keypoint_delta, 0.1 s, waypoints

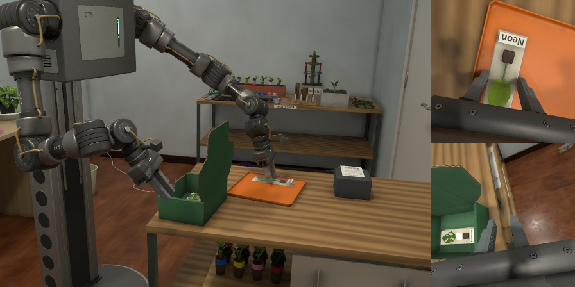R -127 455 1082, 60 80 -1, -22 16 -96, 26. L 228 571 1518, 32 94 -13, -37 0 -93, 51. Base. Camera 1350, 0 28 96, 100 -2 0

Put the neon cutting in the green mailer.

R501500501499500499499500499 L500486500502499504499500496 B500500500
